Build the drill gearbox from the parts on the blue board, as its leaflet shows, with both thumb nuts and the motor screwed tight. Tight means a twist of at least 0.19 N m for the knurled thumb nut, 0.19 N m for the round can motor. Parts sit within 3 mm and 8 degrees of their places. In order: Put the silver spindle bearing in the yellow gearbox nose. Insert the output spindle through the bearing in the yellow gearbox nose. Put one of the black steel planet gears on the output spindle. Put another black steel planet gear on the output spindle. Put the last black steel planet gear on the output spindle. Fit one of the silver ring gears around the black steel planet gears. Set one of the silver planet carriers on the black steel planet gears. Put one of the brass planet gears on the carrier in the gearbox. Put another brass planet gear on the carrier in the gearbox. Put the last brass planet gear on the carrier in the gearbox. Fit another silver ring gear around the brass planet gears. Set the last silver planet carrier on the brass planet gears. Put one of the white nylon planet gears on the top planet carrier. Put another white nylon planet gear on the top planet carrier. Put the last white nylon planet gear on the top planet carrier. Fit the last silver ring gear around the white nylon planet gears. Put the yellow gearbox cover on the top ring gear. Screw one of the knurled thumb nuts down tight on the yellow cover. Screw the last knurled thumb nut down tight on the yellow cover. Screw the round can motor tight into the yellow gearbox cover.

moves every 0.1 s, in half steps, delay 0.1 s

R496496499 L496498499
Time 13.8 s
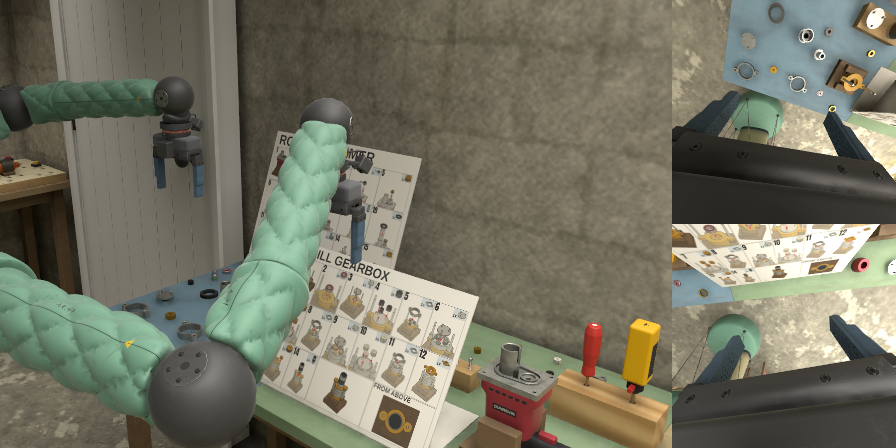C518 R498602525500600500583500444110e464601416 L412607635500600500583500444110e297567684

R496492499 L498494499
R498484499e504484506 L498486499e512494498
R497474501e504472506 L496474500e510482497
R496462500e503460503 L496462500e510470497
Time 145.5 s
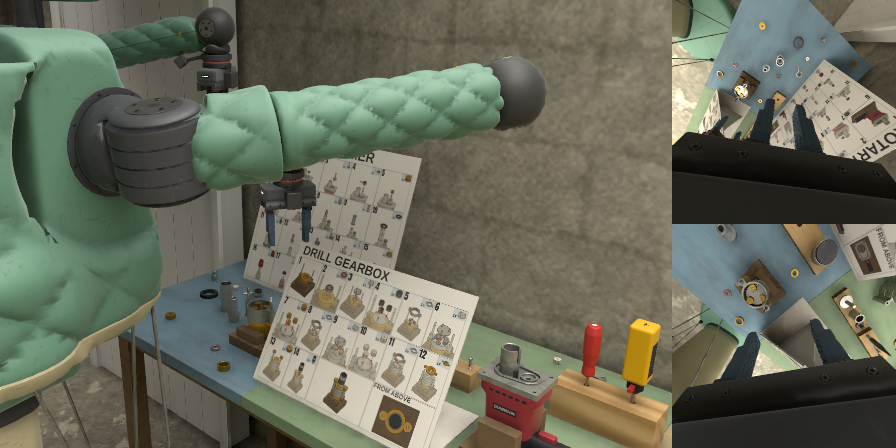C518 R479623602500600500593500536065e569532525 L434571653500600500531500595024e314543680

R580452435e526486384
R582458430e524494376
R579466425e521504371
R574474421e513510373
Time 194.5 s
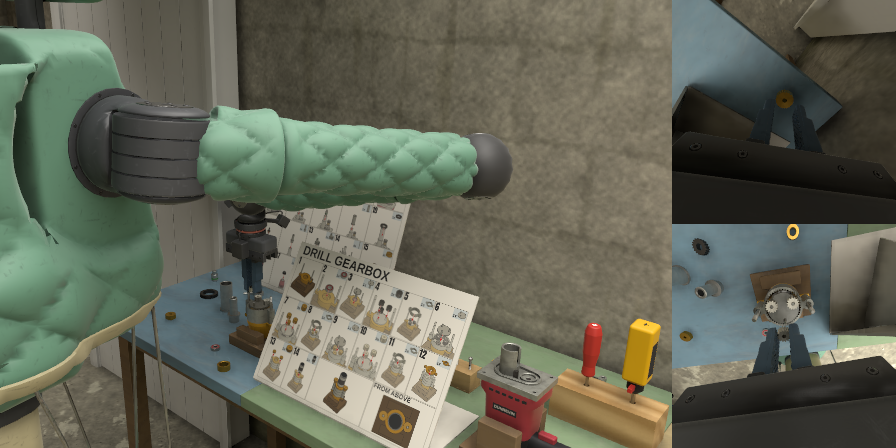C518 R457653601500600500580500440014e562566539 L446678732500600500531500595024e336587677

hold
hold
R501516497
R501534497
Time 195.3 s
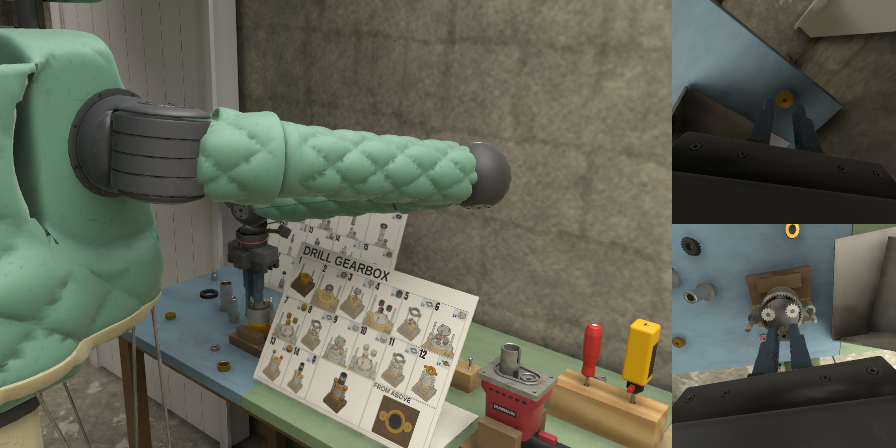C518 R458659600500600500580500440014e562570539 L446678732500600500531500595024e336587677

R499510498
hold
hold
hold
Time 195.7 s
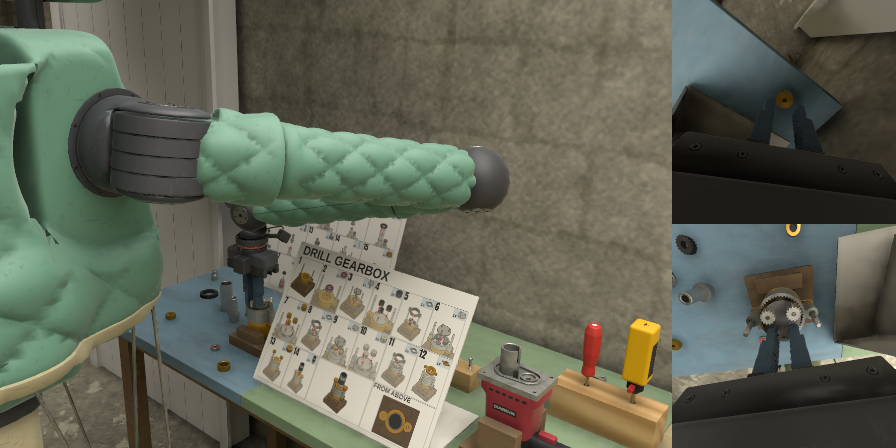C518 R458661600500600500580499440014e561571539 L446678732500600500531500595024e336587677

R501498497500500500510
hold
hold
hold
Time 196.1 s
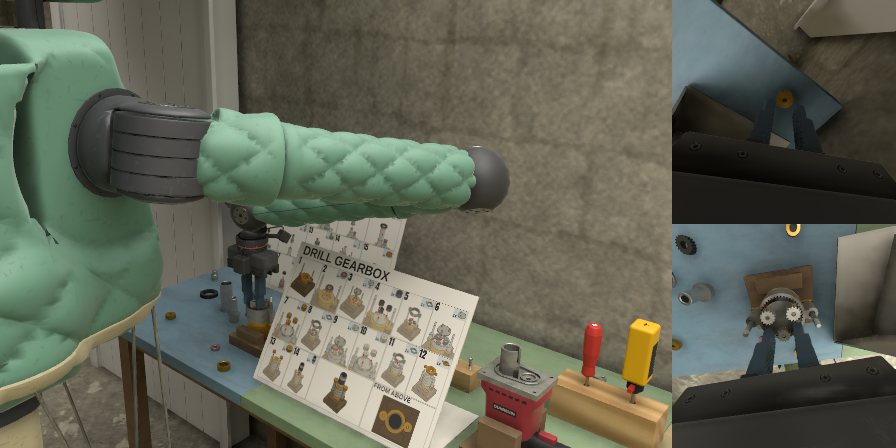C518 R458661600500600500580499440024e561571539 L446678732500600500531500595024e336587677

R501480497
R503450498e506470499
R505418497500504500500e511448496
R510398494500506500500
R518390491500506500500
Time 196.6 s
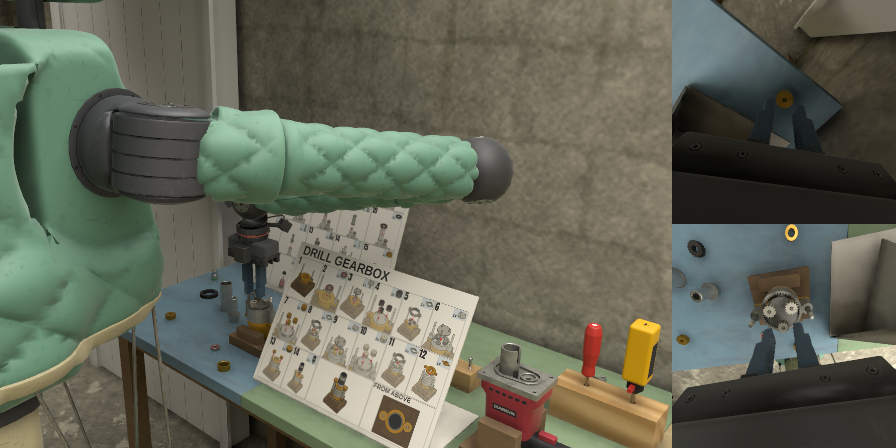C518 R458652601500600500580500439024e563565538 L446678732500600500531500595024e336587677

R529390490500506500500
R542396489500506500500e523438453
R556402485500506500500e529440436
R570416481500506500500e530450421 Le522510498
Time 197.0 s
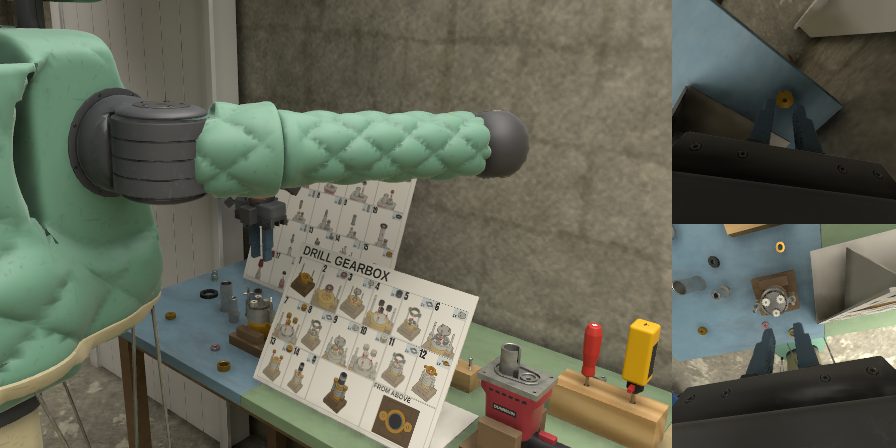C518 R464630599501600500577500436024e567552531 L446678731500600500531500595024e336587677

R583432478498506501500e530462410
R598444476500508500500
R603458473500508500500
R606474471500506500500
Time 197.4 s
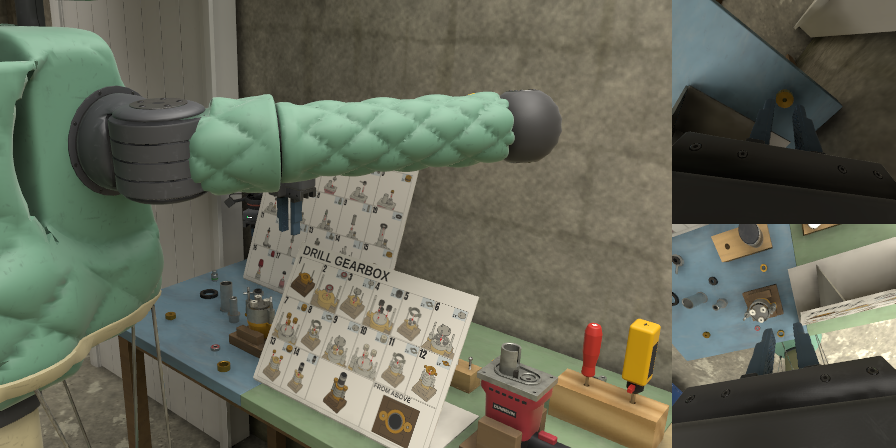C518 R481616595500600500574500432024e573543512 L446678732500600500531500595024e336587677

R609486472500506500500
R610496474499506498500e511502405
R610504474499506498500e505504415
R610510474499506498500e503510419
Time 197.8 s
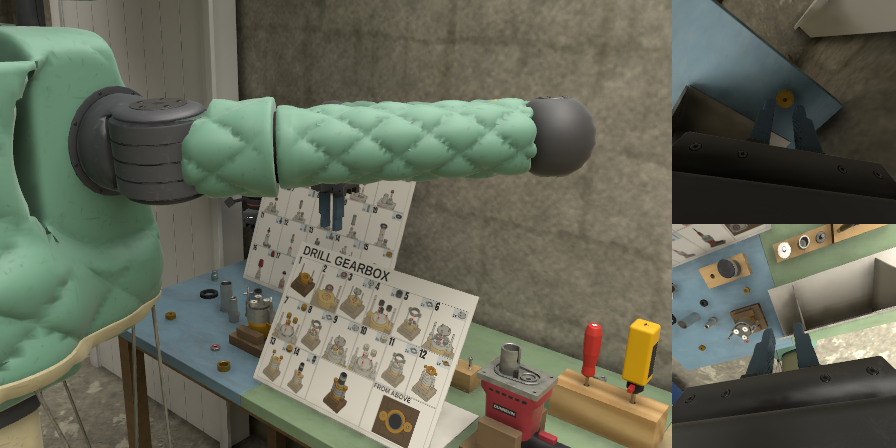C518 R503613590500600500571500429024e577542489 L446678731500600500531500595024e336587677

R607516473500508500500e500514426
R605522472500506500500e497516437
R608524475500506500500e496516439
R607528476501506497500e496516451
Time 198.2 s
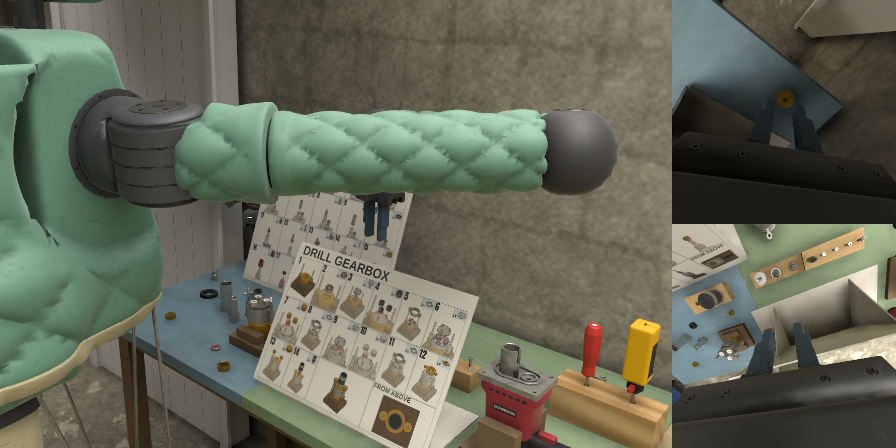C518 R526616585499600500567500426024e577544470 L446678731500600500531500595024e336587677

R602530476501508497500e496514458 Le519512496
R604530475e496512465
R601534474500506500500e494518471
R600530477500506500500e497512476
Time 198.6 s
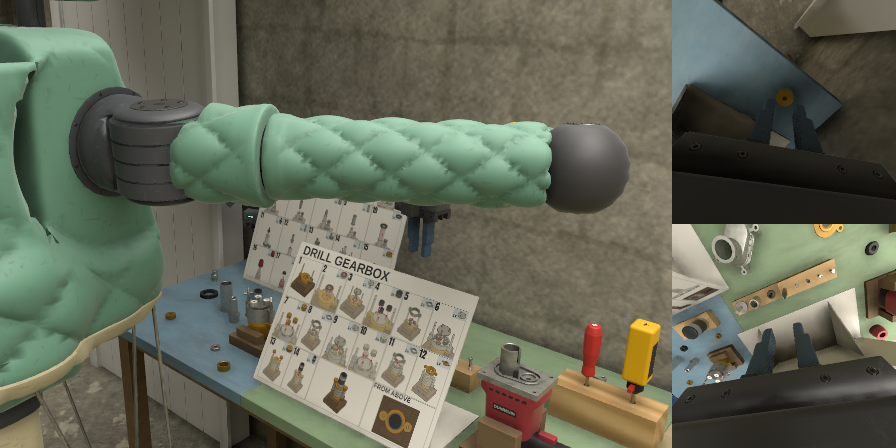C518 R548623580500600500564500423024e576547457 L446678731500600500531500595024e336588677

R599532475501508497500e497510483
R599532475501508497500e497510488
R599534475499506498500e500508496
R602534476500506500500
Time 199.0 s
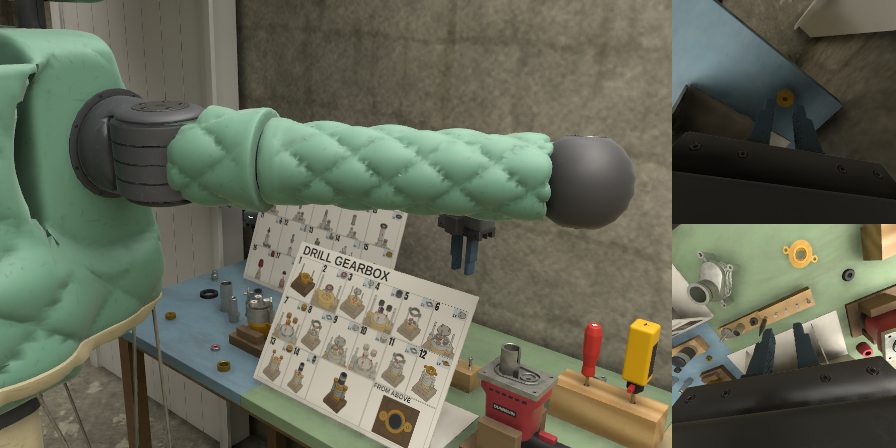C518 R569630575500600500560500420024e574549450 L446678731500600500531500595024e336588677

R600532477502506499500
R601532474501506497500
R599532475499506498500
R600532477499506498500e506508525
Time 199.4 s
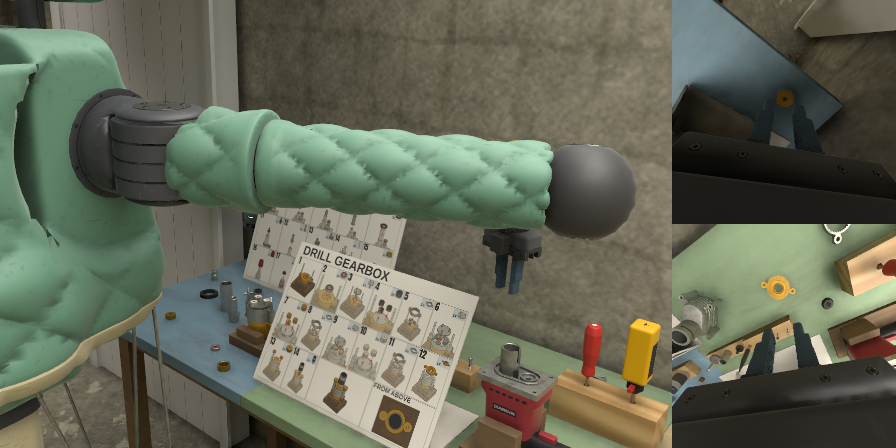C518 R591638570500600500557500418024e574551447 L446678731500600500531500595024e336588677

R600532477502506499500e507510531
R602532476501506497500e506510529
R599534475499506498500e508516540
R596540477499508498500e508518544
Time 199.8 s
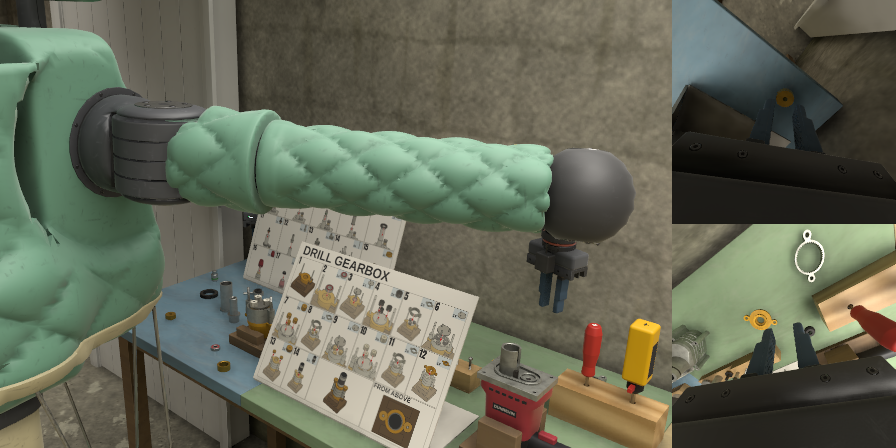C518 R613646565500600500553500415024e574552449 L446678731500600500531500595024e336588677

R590554479502508499500e509524550
R569564482502506499500e510532555
R540562490501504497500e508530551
R516550495
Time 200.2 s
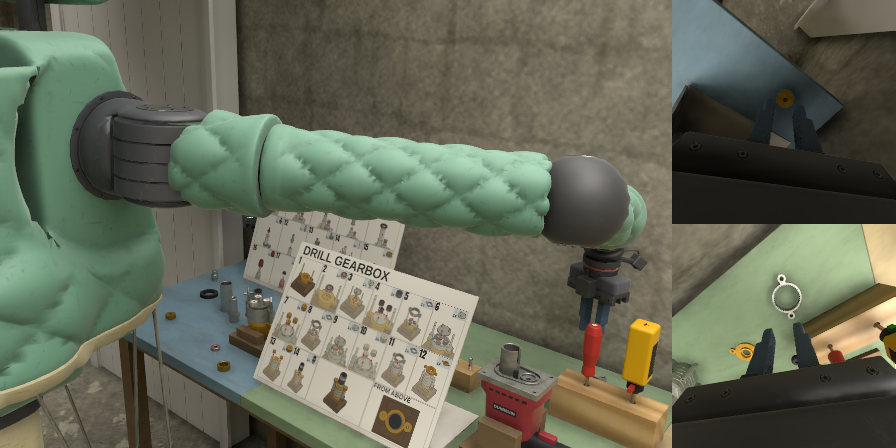C518 R632657560499600500549500413024e575556455 L446678731500600500531500595024e335588677

R502524499
hold
hold
R497496499500502500500
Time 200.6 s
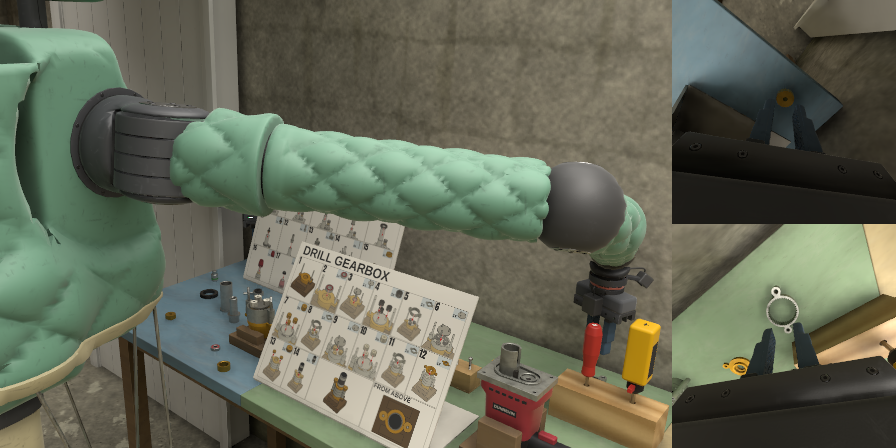C518 R634664560500600500548500412024e575558457 L446678731500600500531500595024e336588677

hold
R497496499500500500500
hold
R497498499500500500540
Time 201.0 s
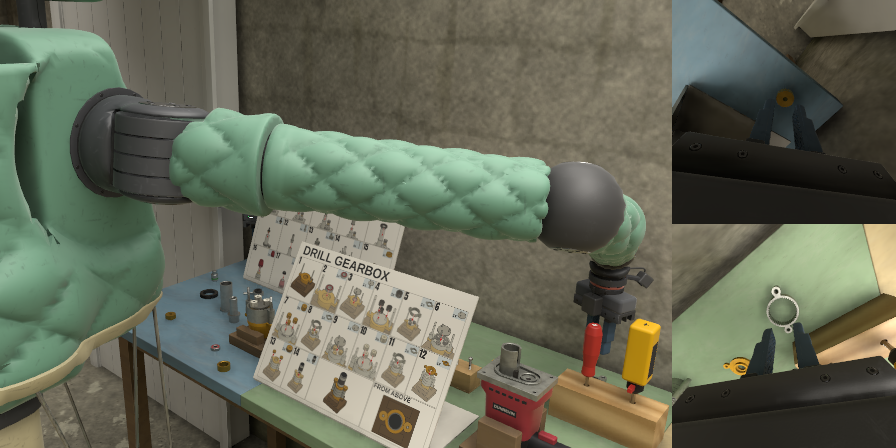C518 R634664560500600500547500412024e575559457 L446678731500600500531500595024e336588677

R496516500500500500540
R494538501500500500540
R494554501500500500537
R496558500
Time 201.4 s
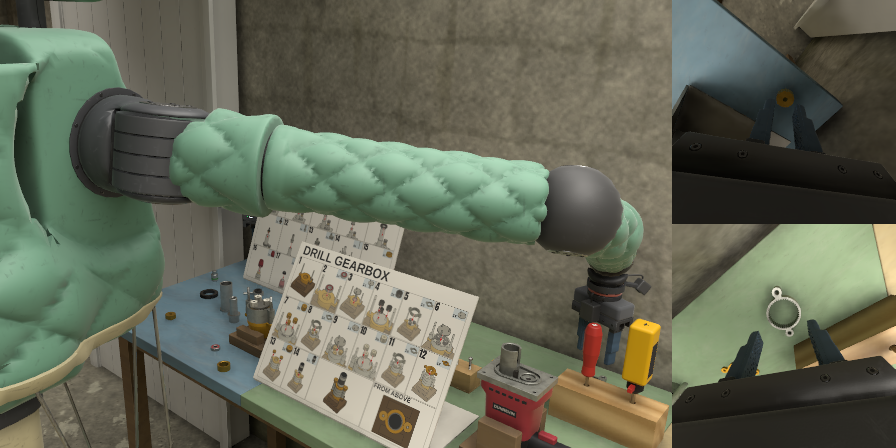C518 R633670560500600500547500412067e575560459 L446678731500600500531500595024e336588677

R497554499
R496554500e503526547
R497546499
R497534499
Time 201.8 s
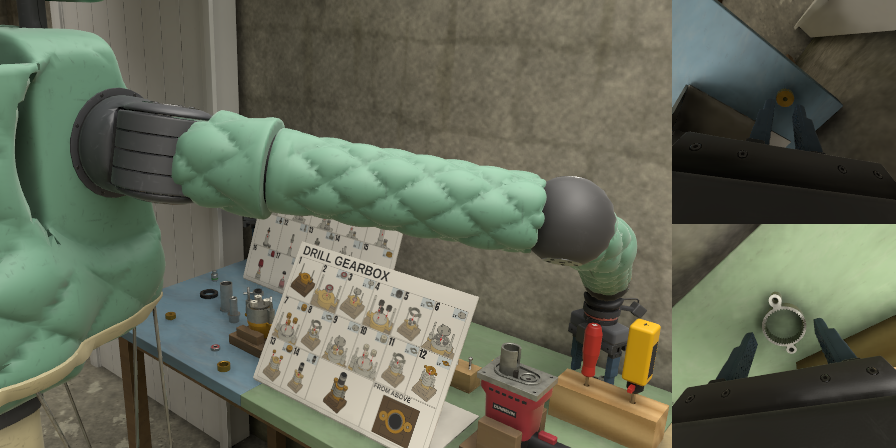C518 R633682560500600500547500412073e575565463 L446678731500600500531500595024e336588677

R496518498
R497504499
hold
hold
hold
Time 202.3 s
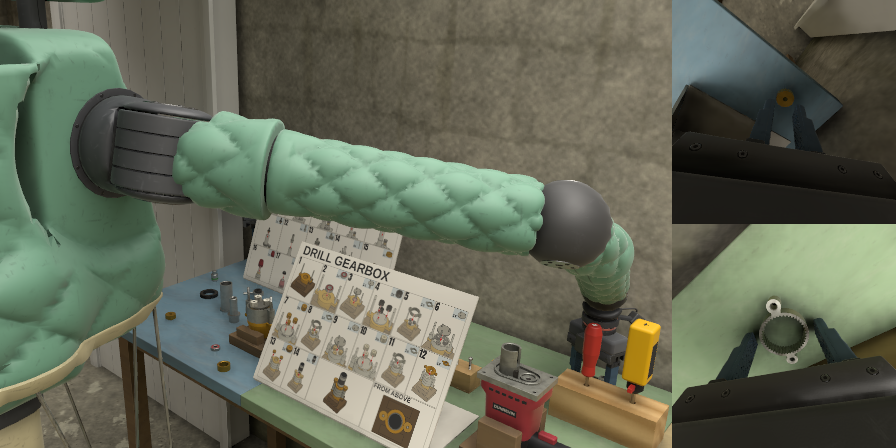C518 R633686560500600500547500412073e575567465 L446678731500600500531500595024e335588677

hold
R496494500
R494494501
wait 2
R501496497
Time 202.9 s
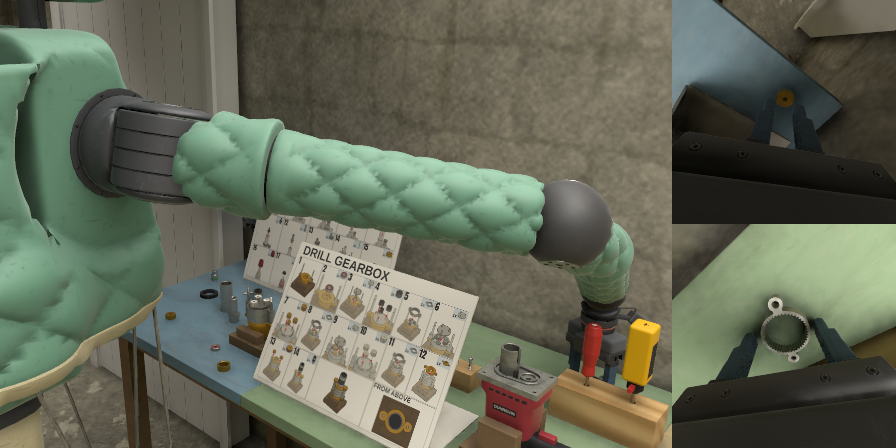C518 R633686561500600500547500412073e575567465 L446678731500600500531500595024e336588677

R502498496
hold
hold
hold
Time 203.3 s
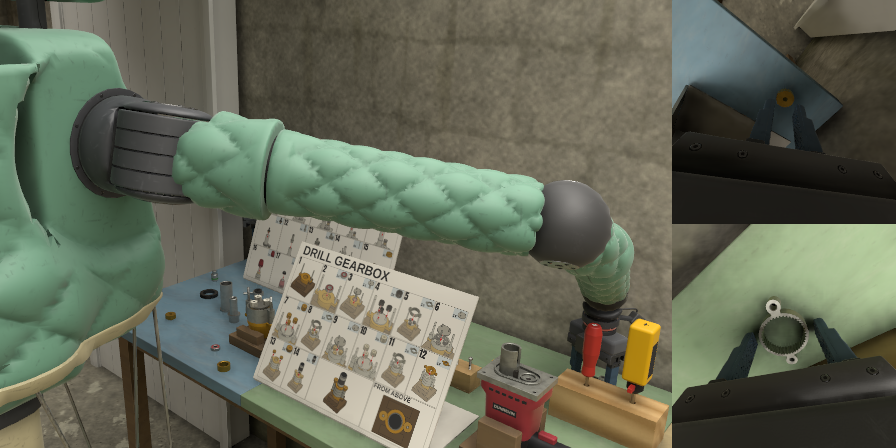C518 R634686560500600500547500412073e575567465 L446678731500600500531500595024e336588677

R497494499499498498460
R497494499499498498460
R497496499500500500460
R497496499500500500460
R499496498500500500490
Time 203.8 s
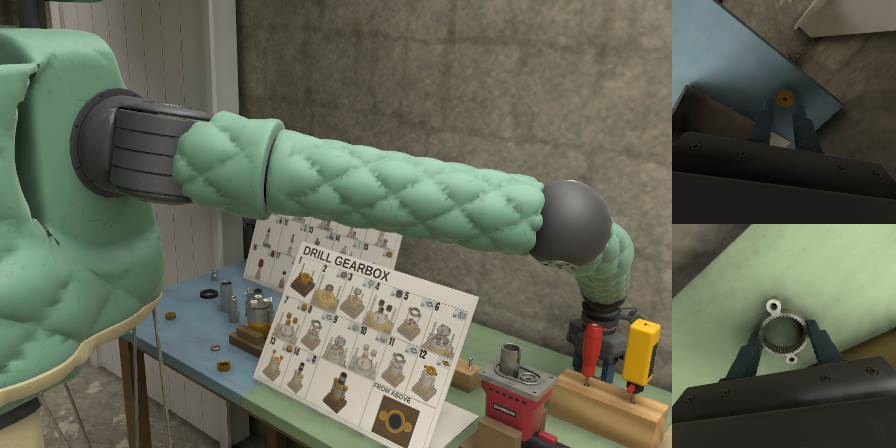C518 R633686560500600500548500412057e575567465 L446678731500600500531500595024e336588677

R497496499500500500490
R494480501500498500490
R485450502500492500500
R465426507500484500500
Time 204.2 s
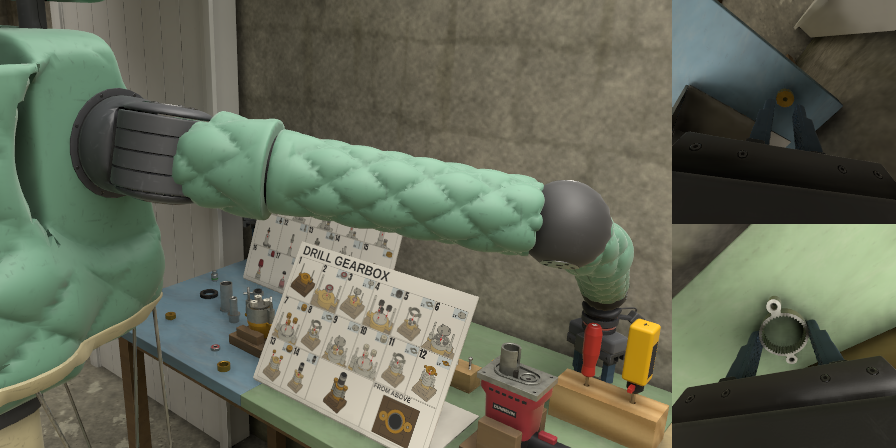C518 R633685560500600500548500413057e575567465 L446678731500600500531500595024e336588677

R432422515500476500500
R407430521500472500500e501474486
R398438524500472500500e501478495
R396444525498472501500e501482497
